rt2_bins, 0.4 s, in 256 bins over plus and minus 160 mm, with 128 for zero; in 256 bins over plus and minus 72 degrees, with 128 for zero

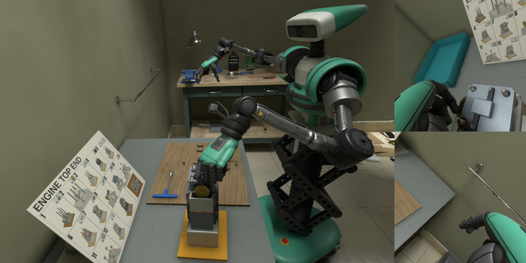R 507 -245 321, 0 1 -100, 98 17 1, 96, tips 15 -13 123, 23 104 125, 6 106 125, -10 40 66, -22 39 59. L 499 552 239, -1 0 -100, -75 -66 0, 15, tips 17 -26 106, 17 -68 108, 6 -43 74, -10 -40 66, -22 -40 59. Base. Camera 504 1062 646, 5 -89 -44, -100 -4 -4

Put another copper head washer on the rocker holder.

0 128 128 128 128 128 128 0 128 128 128 128 128 128 128 128 128 128 128 128 128 128 128 128 124 147 129 129 126 216 128 128 128 128 128 128 128 128 128 128 128 128 128 128 129 128 128 128
